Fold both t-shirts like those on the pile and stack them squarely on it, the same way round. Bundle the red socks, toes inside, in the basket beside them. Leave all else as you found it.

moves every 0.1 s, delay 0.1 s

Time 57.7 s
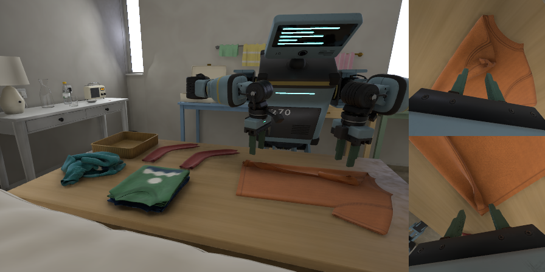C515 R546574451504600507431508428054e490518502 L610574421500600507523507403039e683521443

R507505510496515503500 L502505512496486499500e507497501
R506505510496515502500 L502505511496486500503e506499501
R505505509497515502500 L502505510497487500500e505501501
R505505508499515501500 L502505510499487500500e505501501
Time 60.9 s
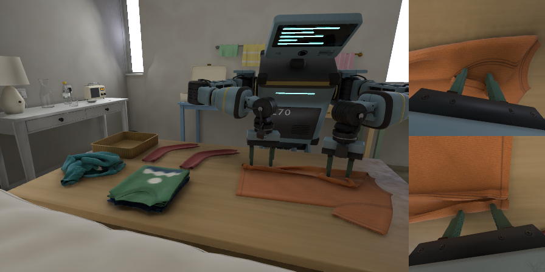C515 R549588449500600501401500511059e492524499 L607588421500600500583500444042e681526443

R497500490 L496500489
R497500490 L496500489
R497501489 L496500488
R497501489 L495500488
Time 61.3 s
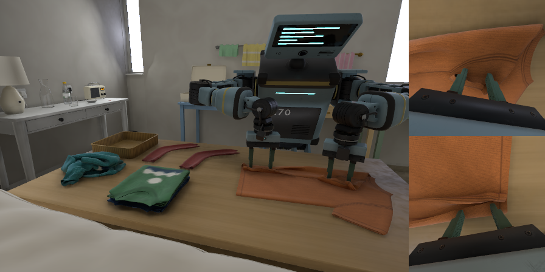C515 R548588445500600501401500511059e494524498 L605588416500600500583500444042e677526443

R498500489 L495500488
R498500490499500500500 L495500488
R497500490 L495500489
R497500491 L496500490
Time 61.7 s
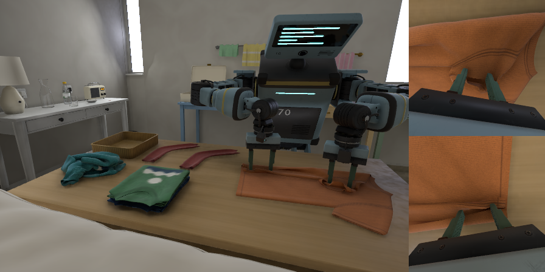C515 R547588440500600500401500511059e495524496 L603588410500600500583500444042e673527443

R498500492 L497500492
R499500494 L498500494
R499500496e501497499 L499500496
Re500497500 L499500498e499497500
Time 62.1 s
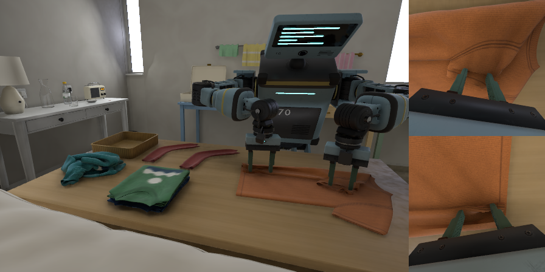C515 R546588437500600500401500511059e497524495 L602588407500600500583500444042e670527443

L499500499e499496500
hold
hold
R499500497 L499500496
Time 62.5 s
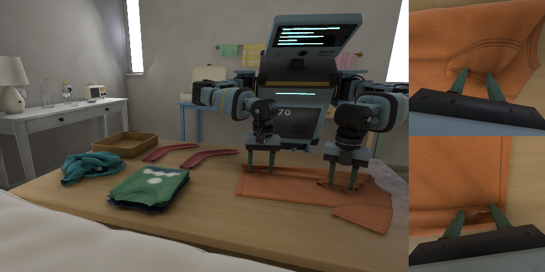C515 R545588437500600500401500511059e497524495 L602588407500600500583500444042e669526442

R498500495 L498500492
R498501492 L496500488
R497501489 L495500485
R497500488500499499500 L495500485500501501500
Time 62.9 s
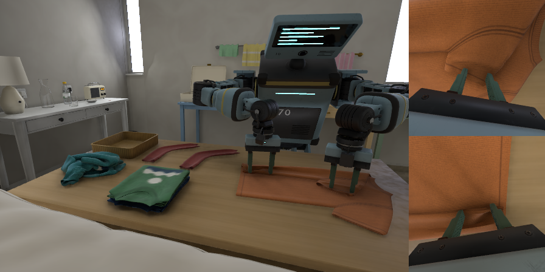C515 R545588434500600500401500511059e498524494 L600588403500600500583500444042e666526443

R497499489500498499496 L495499485500502501497
R496495489500496500500 L496495485500504500500
R496490490500493500496 L497491485500507500500
R496488492500490500500 L499489488500509500500
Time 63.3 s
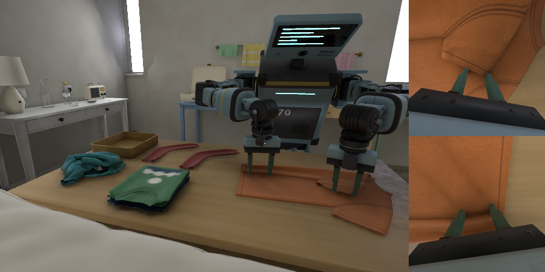C515 R543586429501600500400501505054e501524492 L598586395499600501579501439039e658526443

R497489495500489500497 L500489492500510500500
R497490497500487500500 L502490495500512500500
R497491498500485500497e501492499 L502491496499514500500
R497492498500484500500 L502492497499514500497
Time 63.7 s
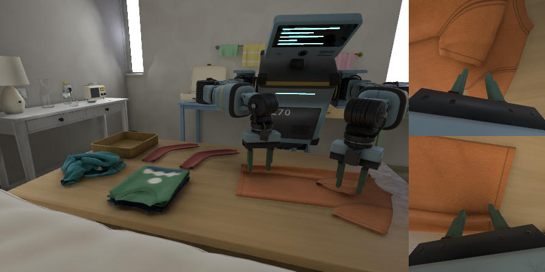C515 R541582427501600500401501488048e501523492 L599582393500600501569501427039e656525444

R498492499500483500497 L502492497500514500500
R498492499500483500500 L502492498500514500500
R497492499500484500500 L501492498500514500500
R497493500500484500500 L502493497500514500500
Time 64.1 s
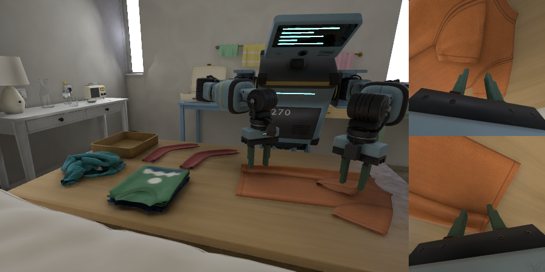C515 R540578427501600501408501460045e501520492 L600578391500600500549500413036e656523444

R497493500500484500495 L502493498500514500496e499493500
R497493500500484500500 L502493498500514500500
R497493500500484500497 L503493498500514500500
R497494500500483500500 L502494499500514500500
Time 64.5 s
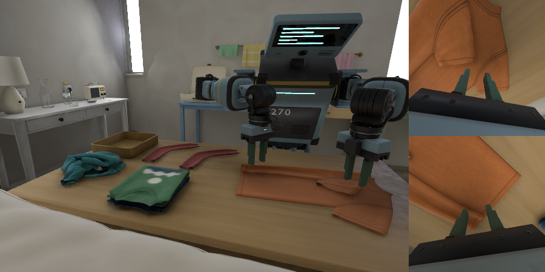C515 R539575427501600501421501439037e500519493 L601575391500600501529501404032e656520444

R496494500500483500497 L502494498500514500500
R496494500500484500500e498494502 L502494498500514500500
R497494500500484500500 L503494499500514500496
R497495500500484500500 L503495499500514500500
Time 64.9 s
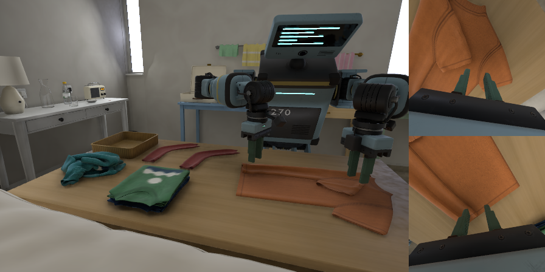C515 R537573427500600500436501423034e500518493 L601573390500600501511500401031e656520444

R496496500500484500495 L503496498500514501500
R495497501500484500500 L502497499500514500500
R496497501500484500500 L502497499500514500500
R497497501500486500500 L502497499500512500500
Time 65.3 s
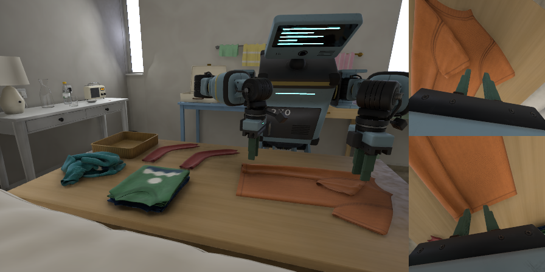C515 R536571427500600500457501410029e499517494 L603571389500600501489501401028e657519444

R497498501500488500497 L503498499500510500497
R498499501500491500500 L502499499500507500497
R499500501500494500500 L501500500500505500500
L500500500
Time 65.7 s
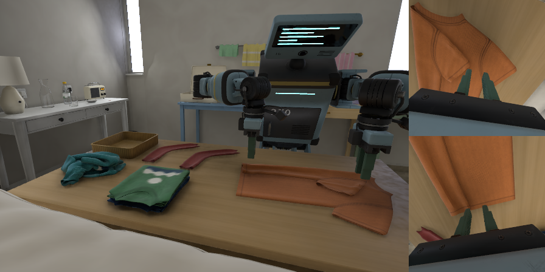C515 R534570428500600500474500404026e498517494 L604570389500600501475501403025e657519444

R500500500
hold
hold
B504500500
B517499500
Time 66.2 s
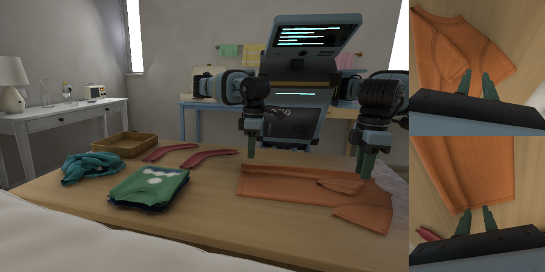C515 R534570428500600500474500403026e498517494 L604570389500600501474501403025e657519444

B533499501
B544498501
B548498501
B543498501
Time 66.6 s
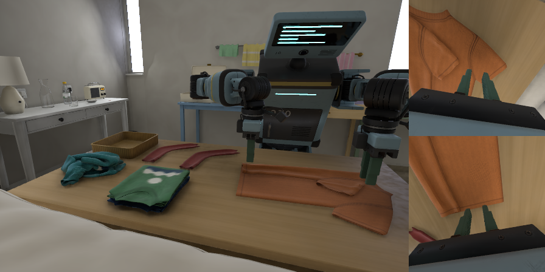C515 R530570413500600500474500403026e493517477 L599570375500600501474501403025e652519427

B529499500
B512500500
hold
hold
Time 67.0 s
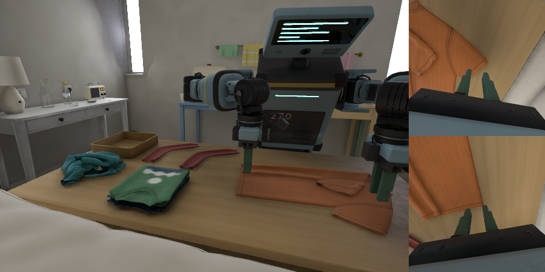C515 R527571402500600501474501403026e490517469 L596571364501600501475501403025e649519419

hold
hold
hold
hold
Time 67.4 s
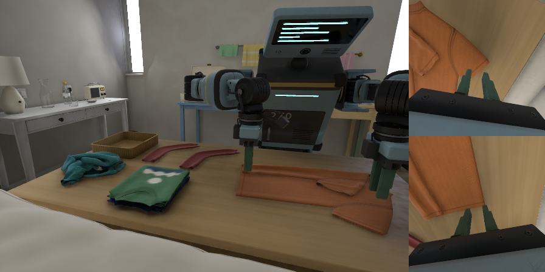C515 R527570403500600500474500403026e491517470 L596570365500600501475501403025e650519420

hold
hold
R502500506 L501500506
R504501513 L503500513500500500503
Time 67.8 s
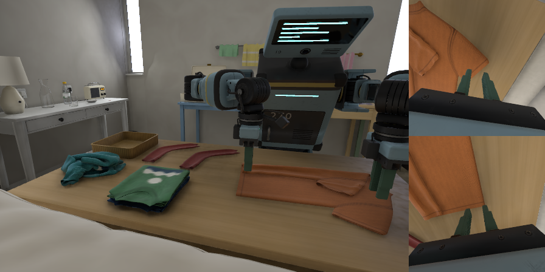C515 R527570403500600500474500403026e491517470 L596570365500600501475501403025e650519420

R505502520 L506501520
R506503525500500500503 L506503525
R507504526 L506504527500500500500
R506505525 L506505526
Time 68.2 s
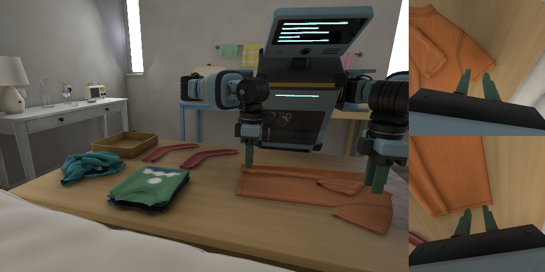C515 R530571411500600500474500403029e486518474 L598571373500600500475500403028e659520419

R506507524 L505506524
R505508523e491500509 L504507522500500500503e516501501
R504508521 L504508521e514501501
R504509519500500500504 L504509520e512503501
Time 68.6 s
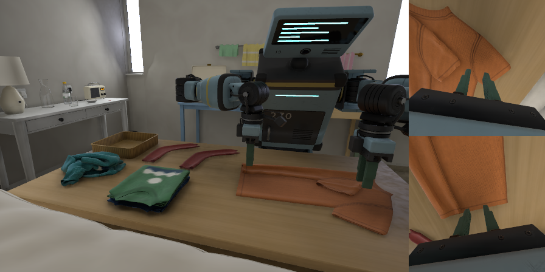C515 R533574423500600500474500403029e480519479 L601574385500600499475499403031e670521419

R504511518 L503511518
R503511517 L503511516
R502513515 L502513514
R502515513 L502514512
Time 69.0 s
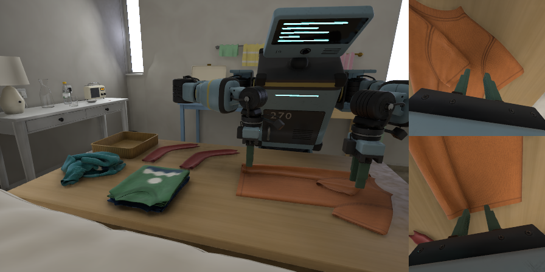C515 R534578431500600499474499403033e478521482 L602578393500600500474500403031e674524419

R501516510 L501516510
R500516508 L500516508
R500512506 L500513505
R500508504 L500509503
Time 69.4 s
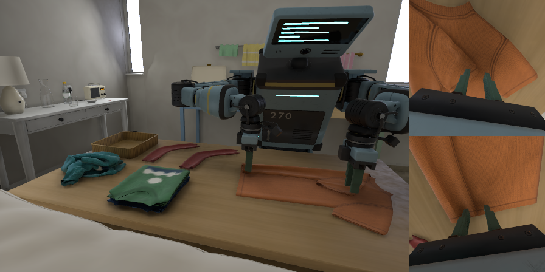C515 R535585435500600500474500403033e477524484 L602584396500600500475500403031e675527420

R500505501 L500504502
R500502500
hold
hold
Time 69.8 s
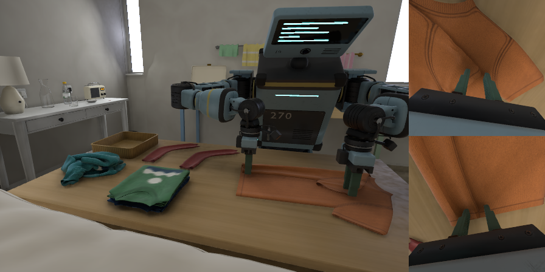C515 R535587436500600500474500403033e476525484 L602587397500600500474500403031e676528420

hold
R500501500 L500501500
L500502500
R500502500 L500502500
R500502500 L500502500
R500502500 L500502500
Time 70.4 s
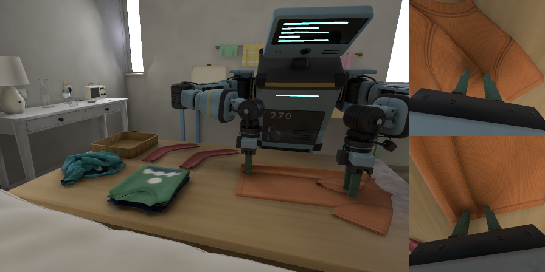C515 R535588436500600500474500403033e476526484 L602587397500600500474500403031e676528420

R500502500 L500502500
R500502500 L500502500
R500502500 L500502500
R500502500 L500502500
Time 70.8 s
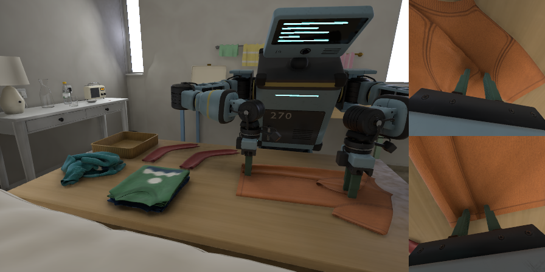C515 R535588436500600500474500403033e476526484 L602588397500600500474500403031e675529420

hold
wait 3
R500501500 L500501500
R500502500 L500502500
R500502500 L500502500
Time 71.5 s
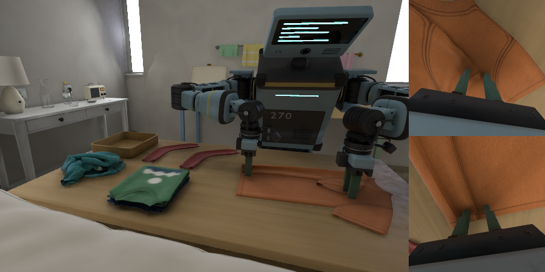C515 R535589436500600500474500403033e476527484 L602589397500600500474500403031e675529420

R500502500 L500502500
R500502500 L500502500
R500501500500500500492 L500502500500500500495
R500501501 L500502501
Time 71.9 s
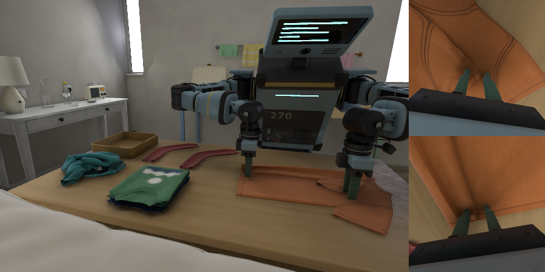C515 R535589436500600500474500403033e476527484 L602589397500600500474500403031e675529420

R501502502500500500490 L501502502500500500490
R501502502500500500497 L501501502
R500501502500500500490 L501502502500500500496
R500501503500500500496 L501502502
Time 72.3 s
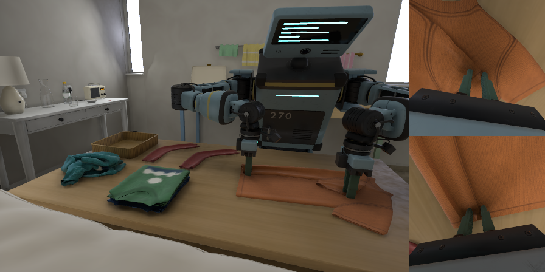C515 R535590436500600500474500403022e476527484 L603589398500600500474500403021e676530420

R501502502 L501501502500500500495
R501502502 L501502502
R501501503501500500491 L501502502500500500497
R501502503 L501502503
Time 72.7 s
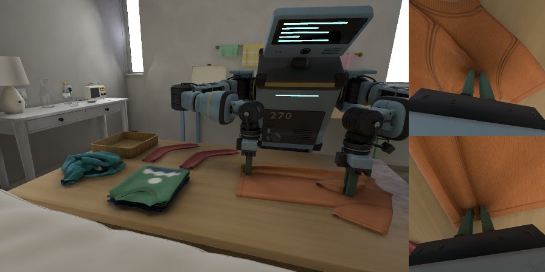C515 R535589437500600500474500403017e476527485 L603590399500600500474500403012e676530420

R501502503500500500500 L501502502500500500497
R500501503500500500497 L501501502
R500502503 L501502502
R501502502 L501502502
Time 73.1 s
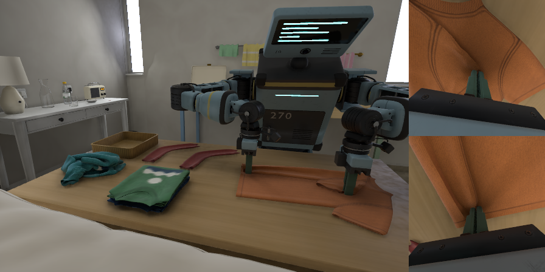C515 R536589438500600500474500403003e476527485 L603589400500600500474500403003e677530420

L501502502
hold
L501501501
hold
hold
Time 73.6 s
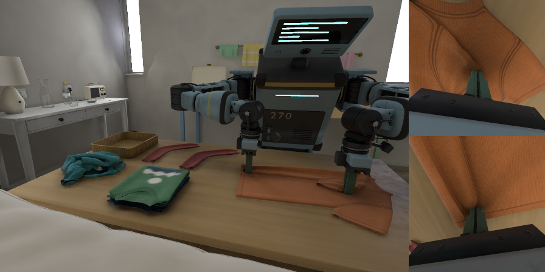C515 R536590439500600500474500403003e476527485 L603589401500600500474500403003e677530420

L500502500
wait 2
R500499502 L501498501
R500497503 L501493503
R501493503 L502487504500500500495
R501490504 L502482505
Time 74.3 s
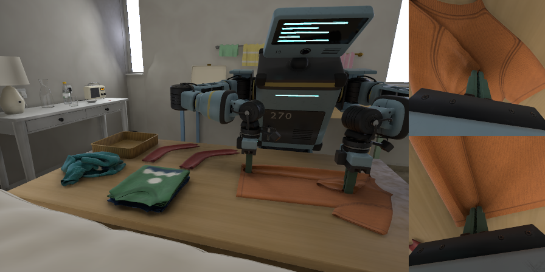C515 R536589439500600500474500403003e475526485 L604587402500600500474500403003e678529420

R501490504 L502480507
R501491504 L502481508500500499500
R501491505 L502483508
R501491506 L503484509
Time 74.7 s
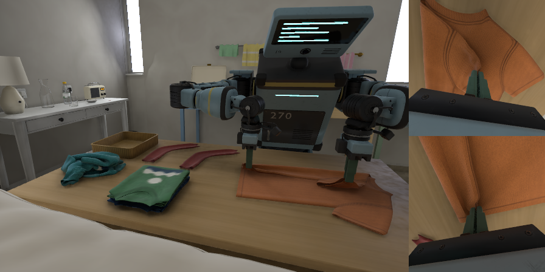C515 R536584441500600500474500403003e475525486 L604579405500600500474500403002e679525420

R501492506 L503483510
R502493507500499500500 L503484511
R502493508 L504485513
R502493508 L504485514e504490501
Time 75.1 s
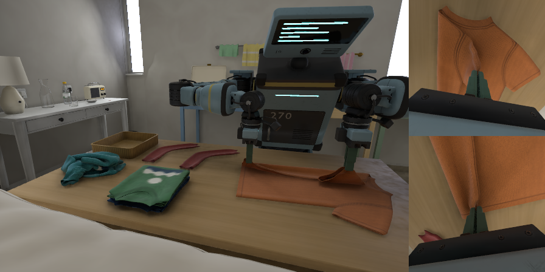C515 R537581444500600500474500403003e474524487 L606573409500600500474500403002e681523421

R502493508 L504485515e504490501
R502494509 L504486516e506491502
R502495510 L504487516
R503497509 L504490516
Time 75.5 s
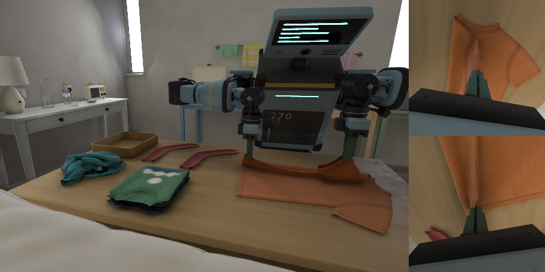C515 R538578448500600500475500403003e473521488 L608565416500600500474500403002e684518421

R503499510 L505492516
R502499510 L505492516
R502500511 L505493517
R503501511 L505493517
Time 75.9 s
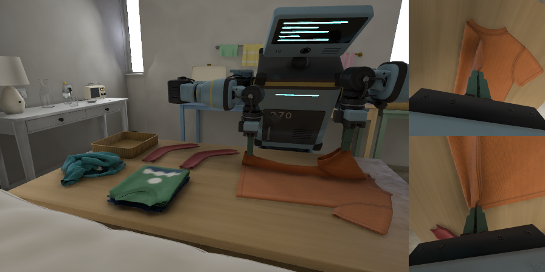C515 R539577452500600500475500403003e473522489 L609562422500600500475500403002e685517422

R503501511 L505494518
R503501511 L505495518
R503501512 L505495519
R503501512 L505496519
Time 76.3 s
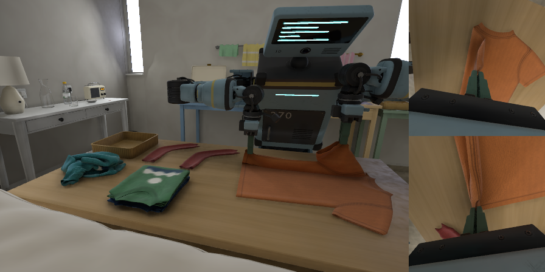C515 R541577457500600500475500403003e472522490 L612560430500600500474500403002e687515422

R502502511 L505497517
R502502510 L504498515
R502502507 L503499511e500495501
R501501505e500497500 L502500507
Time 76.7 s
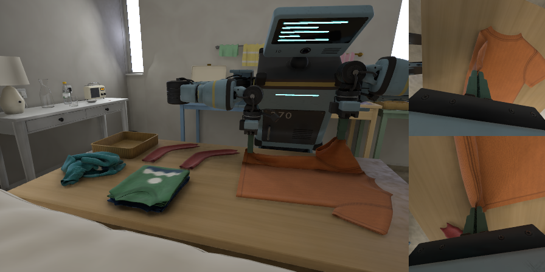C515 R542578462500600500475500403003e471523491 L614558438500600500474500403002e688514423

L501500504
hold
hold
hold
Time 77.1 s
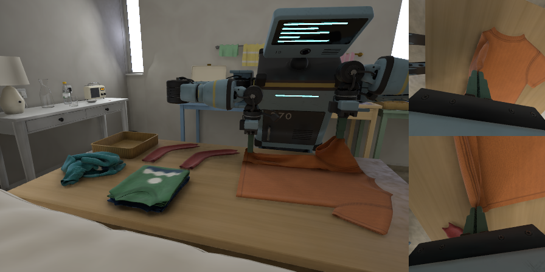C515 R542578463500600500475500403003e471522491 L614558440500600500475500403002e688513423

hold
hold
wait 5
R500500498501500500500 L499500496501500500500
R500500496503500500500 L497500491502500499500
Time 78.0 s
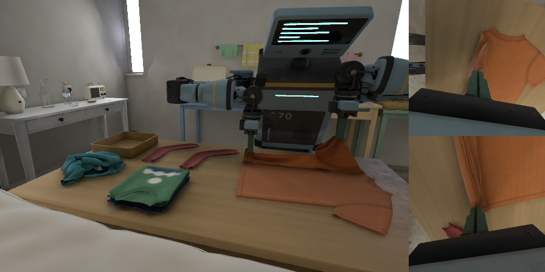C515 R542578463500600500475500403003e471522491 L614558440500600501474501403002e688513423

R500500494505500499500 L496502486504500499500
R499499492506500498500 L495504482506500499500
R498499492506499498500 L495505480507499498500
R498500492507499498500 L495505481506499498500
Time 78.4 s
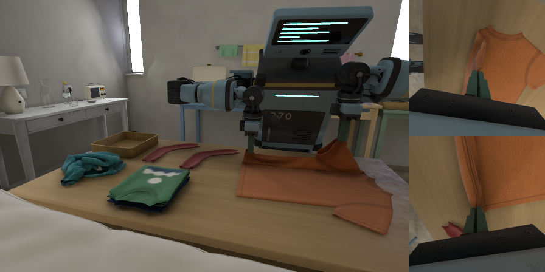C515 R541578459502600509475509404003e472522489 L612559432503600509475510404002e686516422

R499500492507500498500 L496506483506500499500
R499500492506500499500 L496507483506500499500
R498500493506500499500 L496507483507499498500
R498501493507500498500 L496508484507499498500
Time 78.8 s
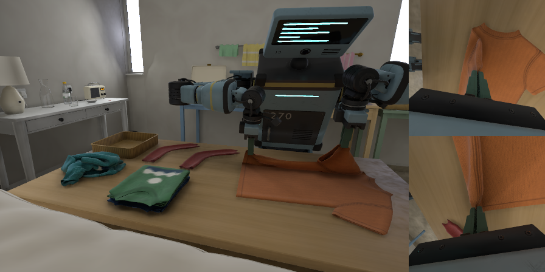C515 R541578456504598518476518405003e474523487 L610562425505598518476518405002e684518421

R498502493507500498500 L495510485506500499500e492503498
R499502493506500499500 L496512485506500499500
R499504494506500499500 L496514485506500498500
R498505494507500499500 L496516486506500498500
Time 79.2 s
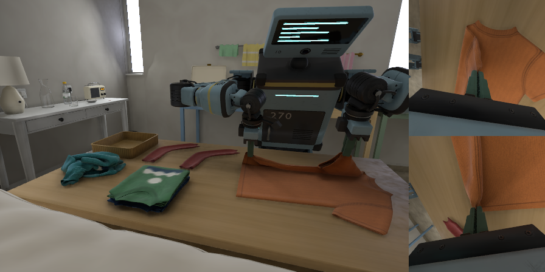C515 R540579453507596529477530407003e476525484 L608568417507595529477530407002e678522420

R498506494507500499500 L496516488506500499500
R499506494506500498500 L497516489506500499500
R499506495506500498500 L498517491506500498500
R499506496506500499500 L498517493506500499500
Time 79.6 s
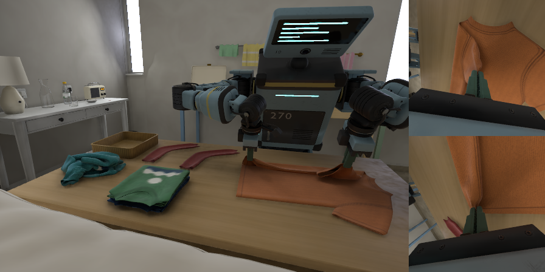C515 R539582451510592537477538410003e478527482 L607574413509592537478538410002e674525419

R499507497506500499500 L499518495506500499500
R500507497505500499500 L499518496505500499500
R500507498504500499500 L499517497505500499500
R500506499504500499500 L499515497504500499500
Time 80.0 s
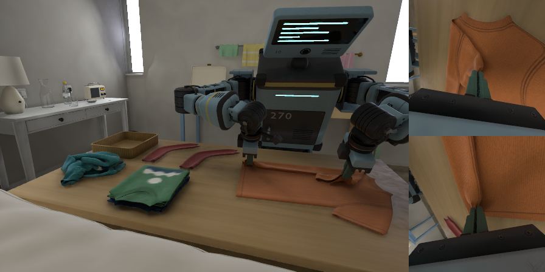C515 R539585449511589545478546414003e480529480 L607582411511589545478546414002e670530419

R500504499503500499500e503500497 L500511499503500499500
R500503499 L500507500
R500501499501500500500 L500503500
R500501500
